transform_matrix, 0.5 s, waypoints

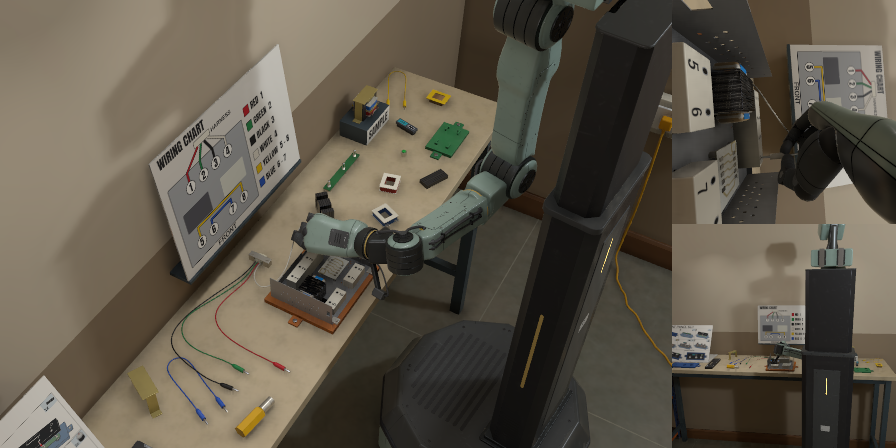R 360 300 84, 67 -45 -58, 71 63 33, 0, tips 17 47 128, 26 62 130, 8 54 76, -14 52 67. Base. Camera -427 1306 1472, 40 -56 -73, -81 -59 0
matrix: -0.216 0.706 0.674 0.360 0.634 0.627 -0.453 0.300 -0.742 0.329 -0.583 0.084; gripper: 0.000; thumb: 0.017 0.047 0.128; index: 0.026 0.062 0.130; middle: 0.008 0.054 0.076; ring: -0.014 0.052 0.067
base: 0.000 0.000 0.000

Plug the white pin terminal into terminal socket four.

matrix: -0.217 0.706 0.674 0.360 0.631 0.628 -0.455 0.300 -0.745 0.326 -0.582 0.082; thumb: 0.025 0.067 0.116; index: 0.029 0.042 0.116; middle: 0.008 0.054 0.075; ring: -0.014 0.051 0.067
